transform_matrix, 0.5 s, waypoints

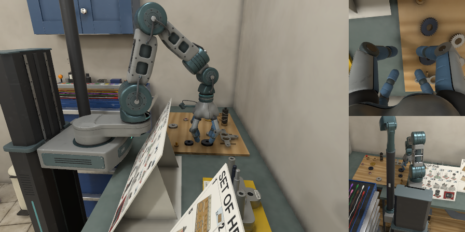R 488 127 886, 1 0 -100, 71 70 0, 60, tips 0 -39 157, 40 0 157, 0 39 157, -40 0 157. Base. Camera 447 -700 1292, -10 93 -36, 99 11 0
matrix: -0.700 0.714 0.006 0.488 0.714 0.700 -0.004 0.127 -0.007 0.001 -1.000 0.886; gripper: 0.060; thumb: 0.000 -0.039 0.157; index: 0.040 0.000 0.157; middle: 0.000 0.039 0.157; ring: -0.040 0.000 0.157
base: 0.000 0.000 0.000

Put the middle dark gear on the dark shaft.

matrix: -0.701 0.713 0.003 0.421 0.713 0.701 -0.001 0.181 -0.003 0.002 -1.000 0.855; index: 0.039 0.000 0.157; middle: 0.000 0.040 0.157; ring: -0.039 0.000 0.157
